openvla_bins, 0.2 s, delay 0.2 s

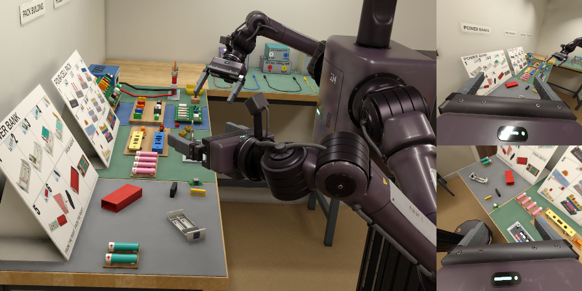R -14 -155 1568, -45 83 -33, -85 -29 44, 110. L -25 -19 883, -60 -26 76, 80 -18 57, 110. Base. Camera 639, 7 -93 -36

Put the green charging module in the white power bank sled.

127 152 115 156 112 110 255 128 128 128 128 128 128 255 128 128 128
